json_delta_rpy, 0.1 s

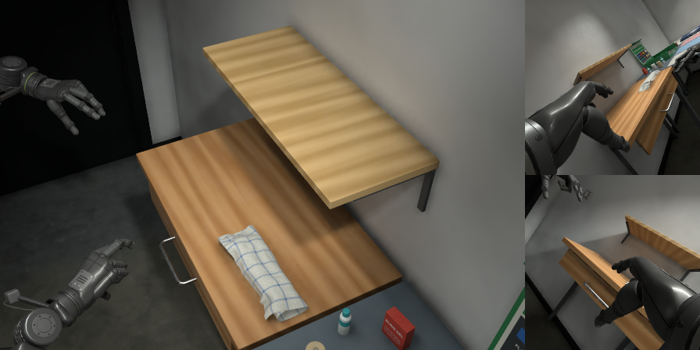R 406 -91 800, 58 38 -72, 61 40 69, 96, tips 15 -12 123, 24 105 125, 6 106 125, -9 40 66, -21 39 59. L 458 277 921, 43 -52 -74, -48 56 -67, 96, tips 15 12 123, 24 -105 124, 6 -107 125, -10 -40 66, -22 -39 59. Base. Camera 348 -911 1771, 32 66 -68, 89 -45 -1

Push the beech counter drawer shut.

{"right": {"position": {"x": -0.8, "y": -2.1, "z": 4.9}, "rotation": {"roll": 0.1, "pitch": 0.1, "yaw": 0.6}}}
